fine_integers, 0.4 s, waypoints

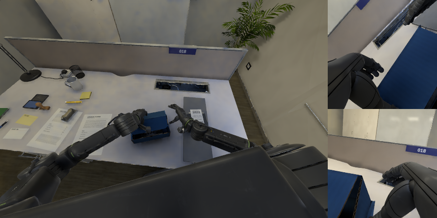R 439 -133 894, 44 55 -71, 89 -19 41, 81, tips 13 -11 103, 18 89 104, 4 90 106, -11 90 102, -24 88 86. L 416 25 923, 5 -2 -100, -93 37 -5, 70, tips 12 2 104, 18 -80 106, 3 -80 105, -10 -81 102, -23 -81 89. Base. Camera 121 -17 1458, 54 -13 -83, -23 -97 0
43885,-13320,89372,-20412,-19337,-11533,8060,1259,-1058,10300,1813,8914,10421,351,8993,10558,-1060,9013,10246,-2371,8780,8579,41629,2547,92286,-17423,25787,-655,6985,1249,198,10433,1758,-8047,10563,300,-8048,10541,-1039,-8117,10221,-2349,-8149,8917,0,0,0

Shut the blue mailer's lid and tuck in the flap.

47370,-12006,87440,-17564,-23595,-9541,8060,1259,-1087,10371,1807,8942,10447,356,9010,10555,-1052,9022,10260,-2314,8719,8597,41666,2548,92244,-17418,25793,-681,6869,1172,13,10473,1754,-8063,10560,304,-8064,10542,-1085,-8146,10242,-2341,-8096,8948,0,-6,-2
